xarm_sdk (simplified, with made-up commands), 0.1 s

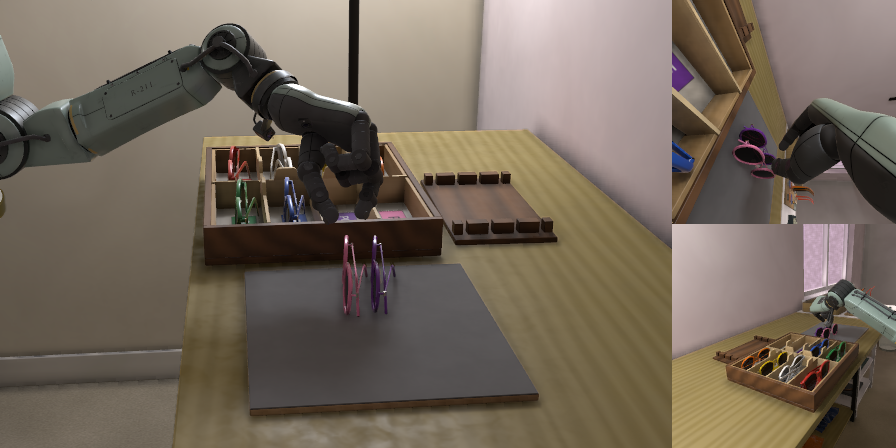R 605 -277 103, -3 -72 -70, 95 -23 20, 7, tips 20 38 149, 21 75 150, 8 53 89, -13 48 80. Base. Camera 426 -1301 467, 15 93 -35, 99 -16 0
arm.set_servo_cartesian([605.1, -277.1, 103.4, 164.2, 43.6, 65.6])
arm.set_gripper_position(53)
arm.move_thumb(19.8, 37.5, 148.5)
arm.move_index(20.8, 74.7, 150.4)
arm.move_middle(8.4, 52.8, 89.4)
arm.move_ring(-13.4, 48.0, 79.6)
base.move(0.0, 0.0, 0.0)

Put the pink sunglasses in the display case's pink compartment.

arm.set_servo_cartesian([604.6, -281.2, 90.3, 164.2, 43.6, 65.4])
arm.set_gripper_position(50)
arm.move_thumb(19.5, 37.7, 149.3)
arm.move_index(20.7, 74.7, 150.0)
arm.move_middle(8.3, 52.9, 89.4)
arm.move_ring(-13.4, 48.6, 79.3)
